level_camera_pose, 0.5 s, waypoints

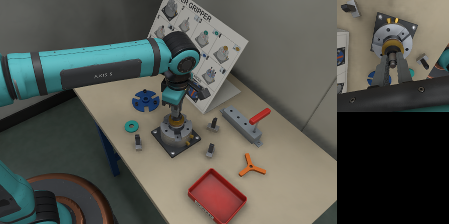R 27 692 548, 0 100 0, -42 0 -91, 15. Camera 840, 0 79 62, 100 0 0
R507673387500600500458500409015

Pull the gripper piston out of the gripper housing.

R500672359500600500458500409000
